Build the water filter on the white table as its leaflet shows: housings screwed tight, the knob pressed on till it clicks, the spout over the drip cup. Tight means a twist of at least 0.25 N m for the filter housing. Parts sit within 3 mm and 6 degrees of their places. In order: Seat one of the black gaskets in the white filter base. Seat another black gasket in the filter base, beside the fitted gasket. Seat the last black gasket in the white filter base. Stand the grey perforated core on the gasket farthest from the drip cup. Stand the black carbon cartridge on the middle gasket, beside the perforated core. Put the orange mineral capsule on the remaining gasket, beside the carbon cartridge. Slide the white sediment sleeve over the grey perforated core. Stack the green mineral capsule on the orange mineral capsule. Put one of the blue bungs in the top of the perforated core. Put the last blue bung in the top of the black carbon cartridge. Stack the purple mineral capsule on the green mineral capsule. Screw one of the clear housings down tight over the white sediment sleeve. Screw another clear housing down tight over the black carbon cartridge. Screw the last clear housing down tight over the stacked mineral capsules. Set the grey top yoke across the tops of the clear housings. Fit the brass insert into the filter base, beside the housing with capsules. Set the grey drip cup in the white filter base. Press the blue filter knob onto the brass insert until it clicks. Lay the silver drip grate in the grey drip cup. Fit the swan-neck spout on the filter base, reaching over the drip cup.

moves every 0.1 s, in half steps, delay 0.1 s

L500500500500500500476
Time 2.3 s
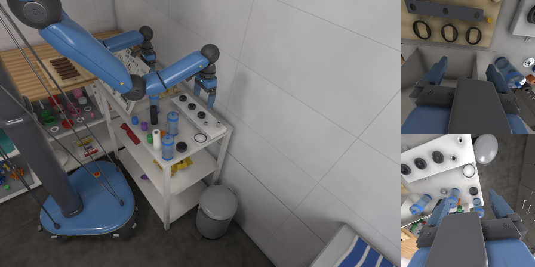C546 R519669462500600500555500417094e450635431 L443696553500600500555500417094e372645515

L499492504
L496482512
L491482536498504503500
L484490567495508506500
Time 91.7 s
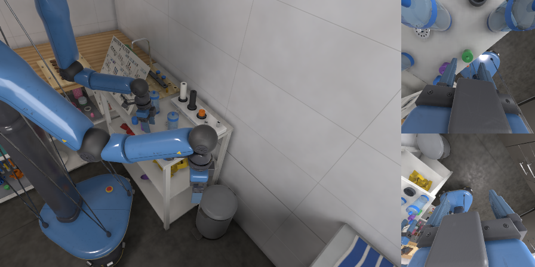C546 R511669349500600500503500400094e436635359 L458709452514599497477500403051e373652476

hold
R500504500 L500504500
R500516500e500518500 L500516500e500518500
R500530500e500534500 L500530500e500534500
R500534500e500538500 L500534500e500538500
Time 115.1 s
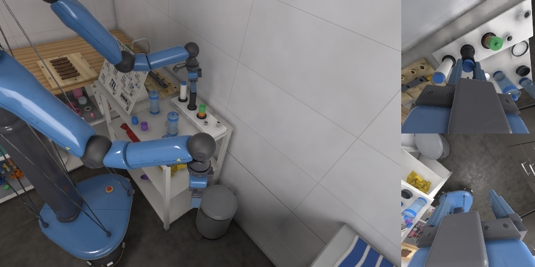C546 R511676349500600500503500400094e436642359 L510695517513599500502500400029e427644491

L500508500
L498508499500500500511
L497506500
hold
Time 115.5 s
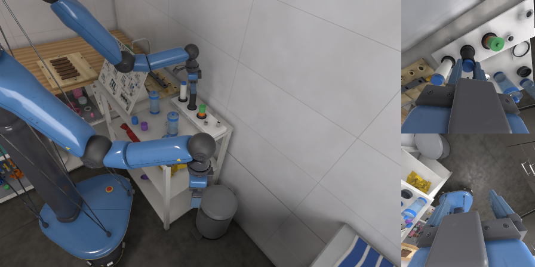C546 R511676349500600500503500400094e436642359 L510696517513599500502500400029e427644491

hold
hold
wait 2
L500484500
L497472497500500500512
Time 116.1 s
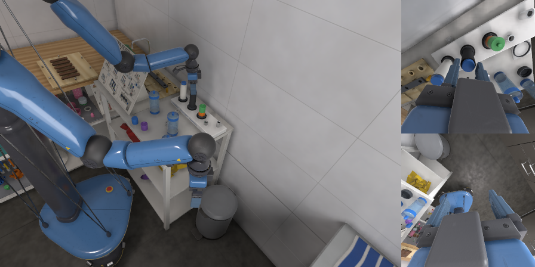C546 R511676349500600500503500400094e436642359 L510697517513599500502500400040e427644491

L484470487
L466478475499502502500
L440498460499504504500
L420516446501504506500
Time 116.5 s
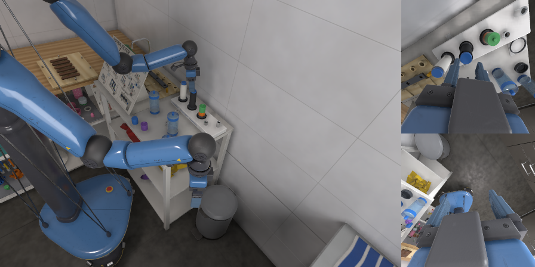C546 R511676349500600500503500400094e436642359 L506691515513599500502500400040e424647489

L411530439501504506500
L408536436499506507500
L406540435499508507500
L406540438499508507500
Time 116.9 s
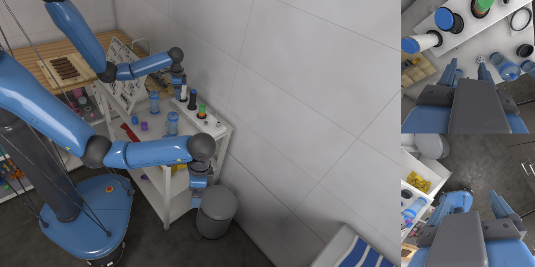C546 R511676349500600500503500400094e436642359 L487697502508600500498500400052e407655481

L406540438501508508500
L408540436501506508500
L408540436499506507500
L411540439498506506500
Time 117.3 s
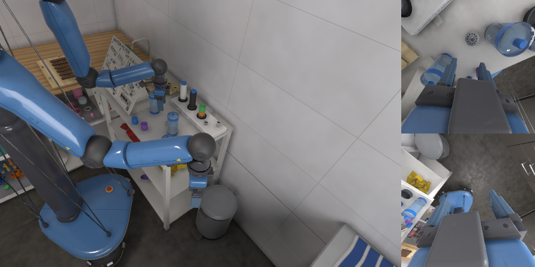C546 R511676349500600500503500400094e436642359 L466706487503600501492501400052e387659475

L423538449
L440534460
L462528474499500502500
L480520487
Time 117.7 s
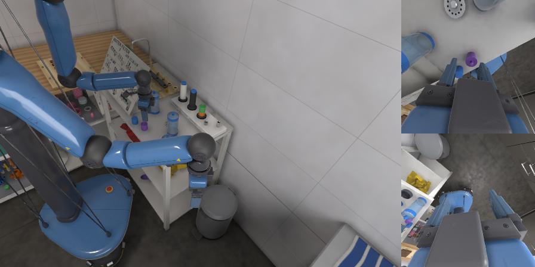C546 R511676349500600500503500400094e436642359 L449714476500600500489500401052e369659474

L492512494
hold
hold
hold
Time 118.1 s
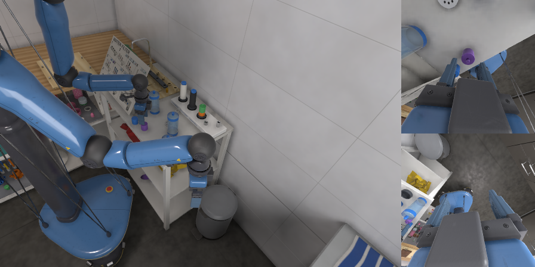C546 R511676349500600500503500400094e436642359 L447717474500600500489500401052e367659474

hold
L500510500
L503524500
L503540500
L500548500
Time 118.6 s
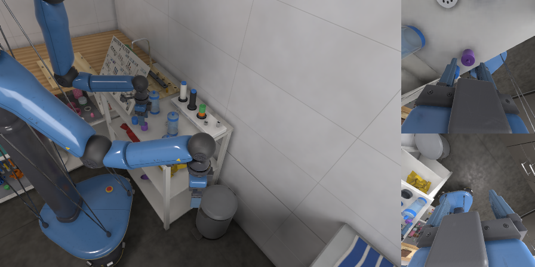C546 R511676349500600500503500400094e436642359 L447720474500600500489500401052e367659474

L500538500
L500522500501500498473
L500510500
L500504500
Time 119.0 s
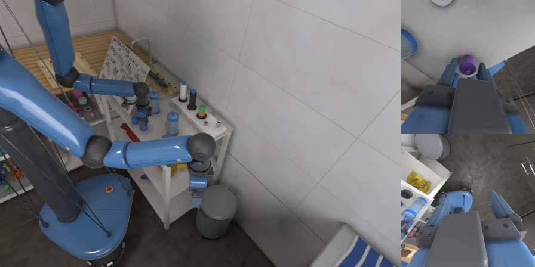C546 R511676349500600500503500400094e436642359 L447728474500600500489500401052e368659474

hold
hold
hold
hold
L500486503
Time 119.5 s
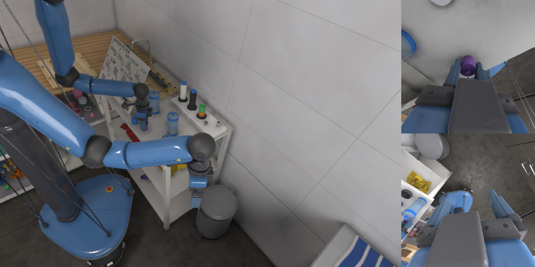C546 R511676349500600500503500400094e436642359 L447729474500600500489500401036e368659474

L508474506
L529464521500498500500
L553460540500496500500
L573458553500492500500
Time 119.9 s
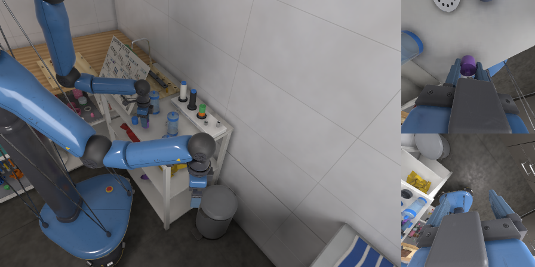C546 R511676349500600500503500400094e436642359 L450724476500600500490500400036e370659474

L588458560502490501500
L598458560502488501500
L600458554500488500500
L602458546500486500500
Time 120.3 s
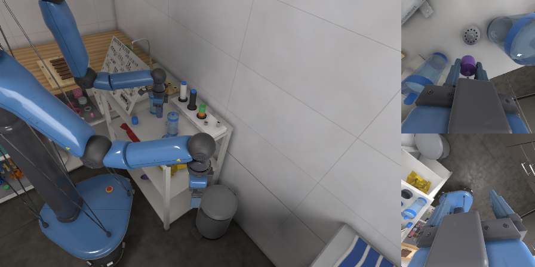C546 R511676349500600500503500400094e436642359 L469714489500600500497500400036e390659476

L605458538500486500500
L607456532501486498500
L610456526501488498500
L611458518501490498500
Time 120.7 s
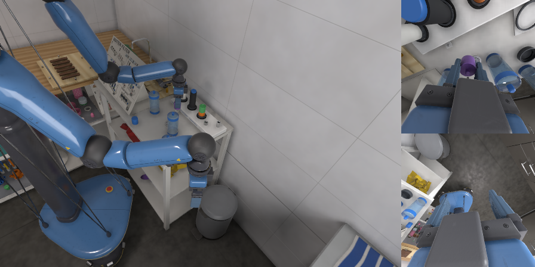C546 R511676349500600500503500400094e436642359 L492705498499600500508500400036e415652482

L609460508501492498500
L595468500500494500500
L578478496
L552492496
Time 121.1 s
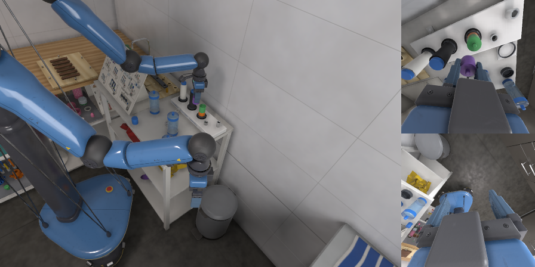C546 R511676349500600500503500400094e436642359 L516697500499600500515500401036e438637485

L530502498
L510506500
L502502501
hold
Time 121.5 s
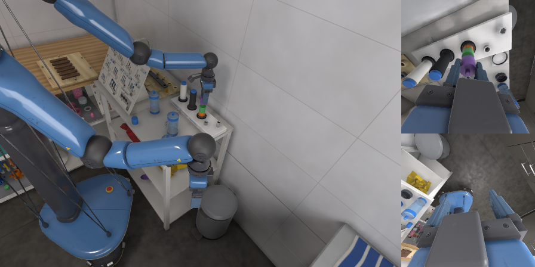C546 R511676349500600500503500400094e436642359 L524697500499600500515500401036e446629486

hold
hold
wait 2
L498502499
L498506499
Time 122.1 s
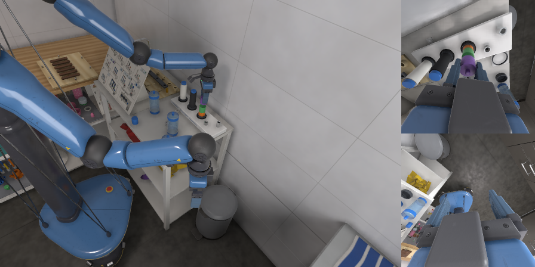C546 R511676349500600500503500400094e436642359 L524697500499600500515500401036e446630486

L498508499
L500508500
L500508500
L500508500
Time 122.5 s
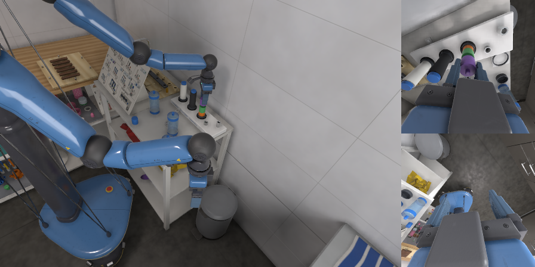C546 R511676349500600500503500400094e436642359 L524699500499600500515500401036e446629486

L500508500
L500508500
L500508500
L500508500500500500511
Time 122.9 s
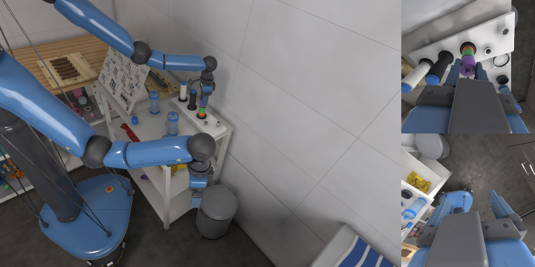C546 R511676349500600500503500400094e436642359 L524701500499600500515500401036e447629486

L500504500
hold
L497500500
hold
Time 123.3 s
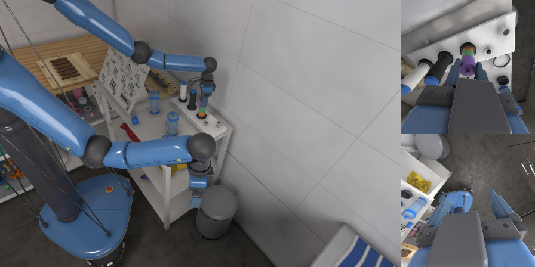C546 R511676349500600500503500400094e436642359 L524702500499600500515500401040e447628486

hold
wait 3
R500494500 L500494500
R500482500e500482500 L500482500e498484499
R499470502e497468500 L500470500e498468499
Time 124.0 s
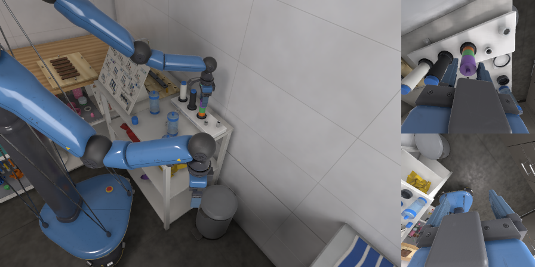C546 R511676349500600500503500400094e436642359 L524702500499600500515500401047e447629486

R497468500e497464500 L500466500e500464500
R497478500e498476499 L497476500e498476499
R498490499
L500500500
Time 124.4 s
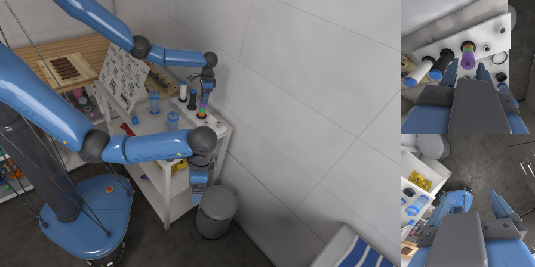C546 R511670349500600500503500400094e436636359 L524695500500600500515500401047e447622486

hold
hold
hold
L497490497501498498500
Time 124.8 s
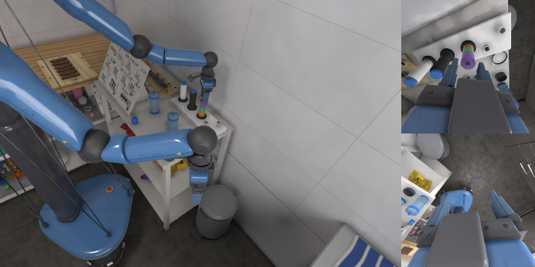C546 R511670349500600500503500400094e436636359 L524696500499600500515500401047e447622486

L491480492501496498526
L472480480500490500500
L455484467499482502500
L438488453500470500500
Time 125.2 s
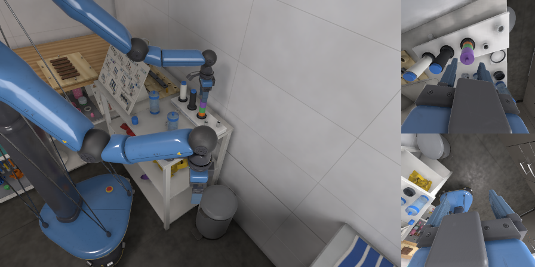C546 R511670349500600500503500400094e436636359 L521692498500600500519500402057e443627485

L427490444500460500500
L421494442499454502500
L423496443499452502500
L424500441500454500500
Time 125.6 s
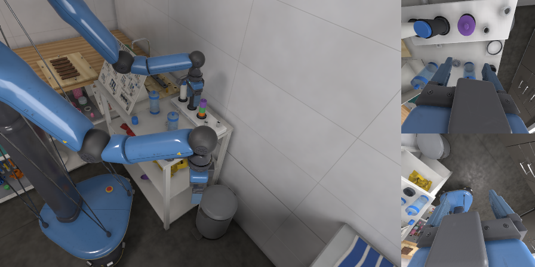C546 R511670349500600500503500400094e436636359 L506690486500600500546500411073e427639479

L425502443500460500500
L433504449499470502500
L446506459499482502500
L463510473499492502500
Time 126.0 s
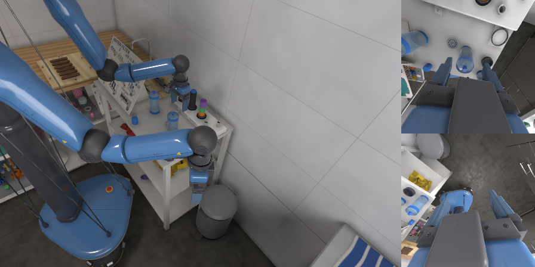C546 R511670349500600500503500400094e436636359 L491690474501600500570500428073e412647474

L480512484
L491508492
hold
hold
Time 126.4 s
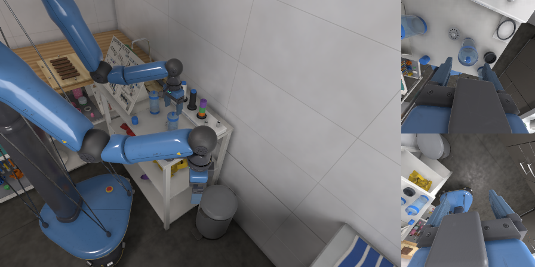C546 R511670349500600500503500400094e436636359 L485692470500600500572500431073e406649473

hold
hold
L500510500
L500526500
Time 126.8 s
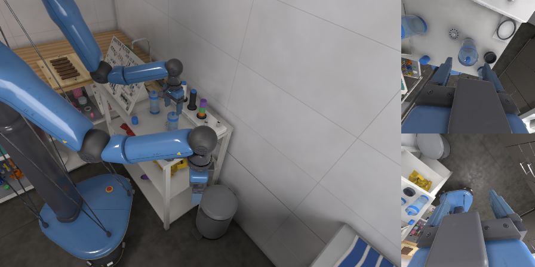C546 R511670349500600500503500400094e436636359 L485692470500600500572500431073e407649473

L500546500
L500562500
L499564502
L499556502
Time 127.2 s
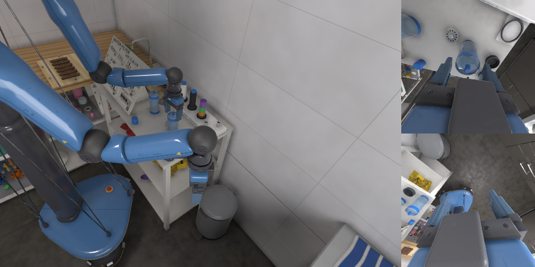C546 R511670349500600500503500400094e436636359 L485704470500600500572500431073e406649473

L500540500
L500522500500500500473
L500510500
hold
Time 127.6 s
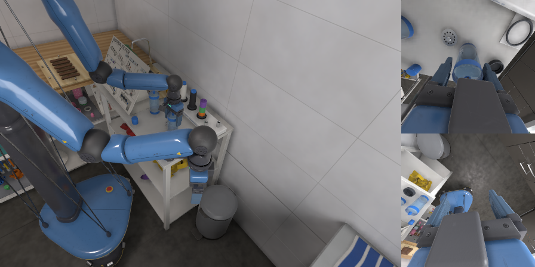C546 R511670349500600500503500400094e436636359 L485712470499600500572500431073e406649473

hold
hold
hold
hold
L500484500500496500500
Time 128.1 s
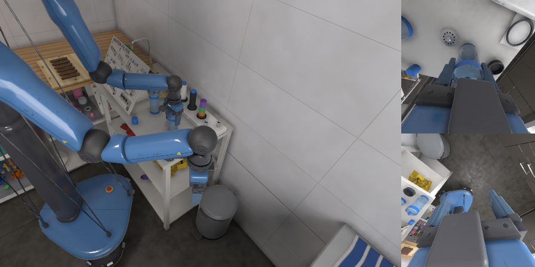C546 R511670349500600500503500400094e436636359 L485712470500600500572500431058e405649473

L500468503500492500500
L500448516500476500500
L503432531500456500500
L506432543500442500500
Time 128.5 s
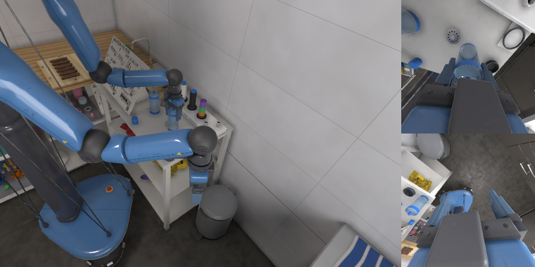C546 R511670349500600500503500400094e436636359 L485703473500600500581500442058e405649474

L509438553500432500500
L509448559502426501500
L511454560502424501500
L511460560500422497500
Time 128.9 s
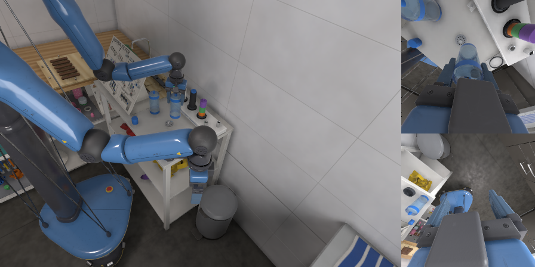C546 R511670349500600500503500400094e436636359 L487690485500600500600500492058e409648477

L511462560499420494500
L512464558499420492500
L512462558502422488500
L511462560500422487500
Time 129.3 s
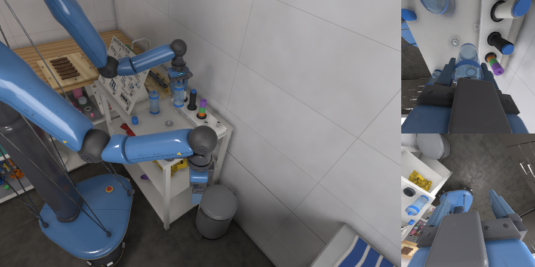C546 R511670349500600500503500400094e436636359 L490682498505600500586496551058e412647481

L511464560497422488500
L512464561496422489500
L513460564496424489500
L512458568495426491500
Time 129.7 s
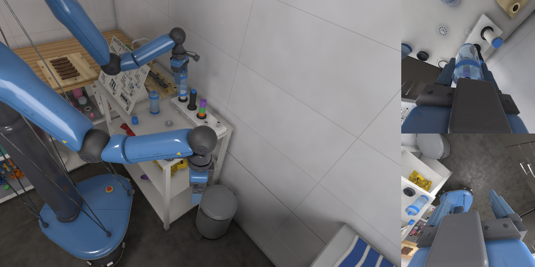C546 R511670349500600500503500400094e436636359 L493674512513599504540491591058e414645485

L511460573494430495500
L511468576495442496500
L512480574496456499500
L506502556494474511500
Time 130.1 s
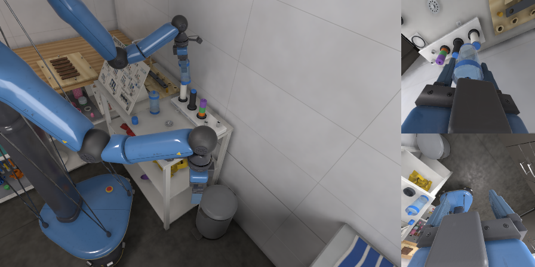C546 R511670349500600500503500400094e436636359 L496666528514599506492495600058e420641493

L501520534492490519500
L497522516491498518500
L496516505493500512500
L498508499
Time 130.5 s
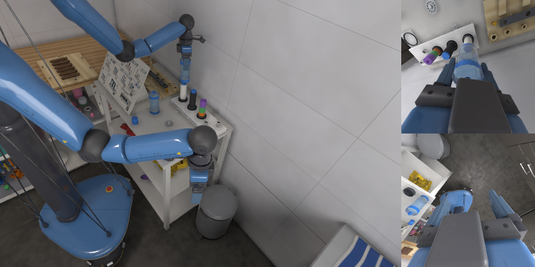C546 R511670350500600500503500400094e436636359 L496670535502600500484500599058e427636499

hold
hold
hold
hold
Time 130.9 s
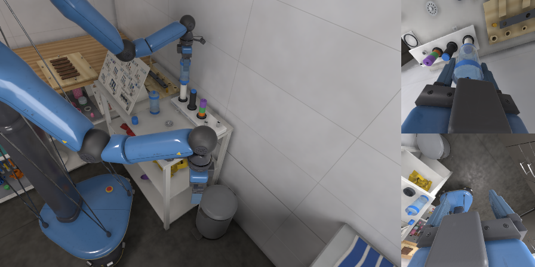C546 R511670349500600500503500400094e436636359 L496671535501600500484500599058e428635499

hold
hold
L498512499
L498530499
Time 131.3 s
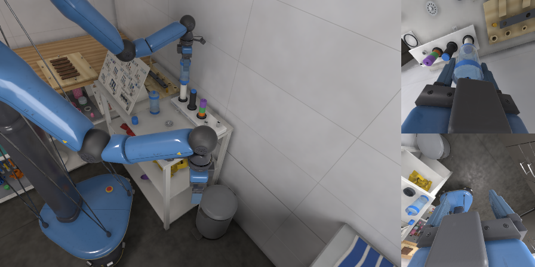C546 R511670349500600500503500400094e436636359 L496671535501600500484500599058e428635499

L497554500
L499570502502500501500
L500578500
L501578498
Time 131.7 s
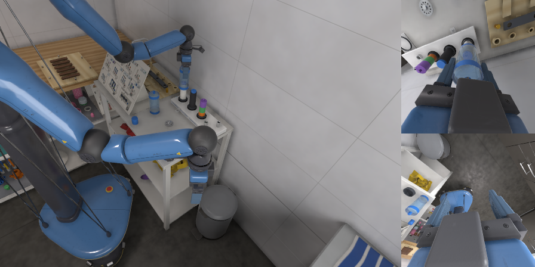C546 R511670349500600500503500400094e436636359 L496685535500600500484500599058e426637498

L498568499
L498554499
L500536500
L500518500498508499500
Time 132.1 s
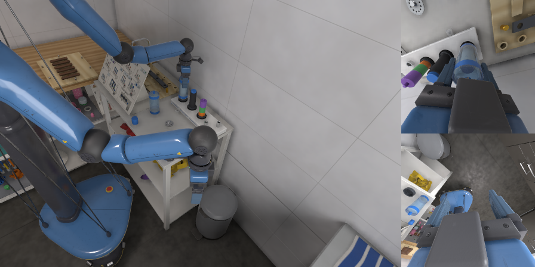C546 R511670349500600500503500400094e436636359 L496699535499600500484500599058e425637498

L500506500498550499500
L500500503501594498500
L500500503500610500500
L502500501500614500500
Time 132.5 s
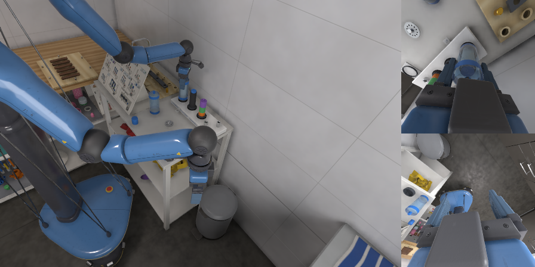C546 R511670349500600500503500400094e436636359 L496701535500600500532500595058e425637498

L502500501501614498500
L502500501501614498500
L502500501501614498500
L502500501501614498500
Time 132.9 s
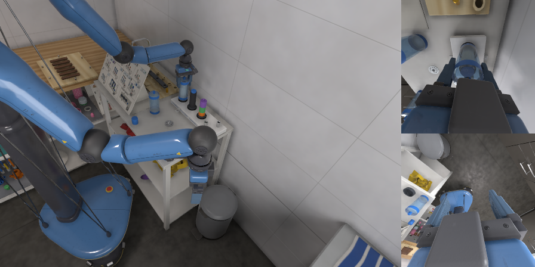C546 R511670349500600500503500400094e436636359 L496701535500600500594500535058e425637498

L502500501501614498500
L500500500500614500500
L501500498500614500500
L501500498500614500500
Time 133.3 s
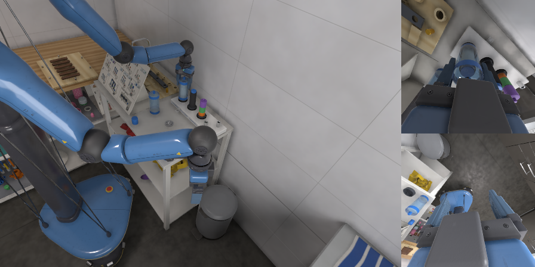C546 R511670349500600500503500400094e436636359 L496701535500600500587500450058e425637498

L500500500500614500500
L500500500500616500500
L500500500500614500500
L498500499500614500500
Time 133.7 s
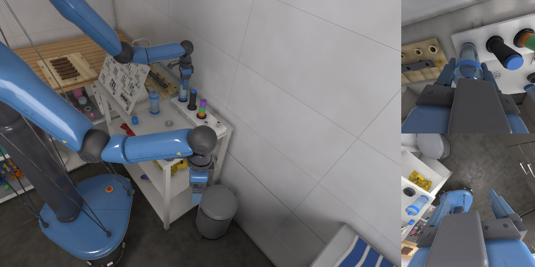C546 R511670349500600500503500400094e436636359 L496701535500600500516500401058e425637498

L498500499500614500500
L498500499500614500500
L498500499500614500500
L498500499500614500500
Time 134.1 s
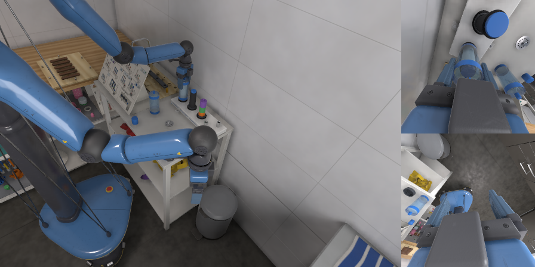C546 R511670349500600500503500400094e436636359 L496701535500600500434500425058e425637498

L498500499500614500500
L498500499500614500500
L499500502500614500500
L499500502500614500500
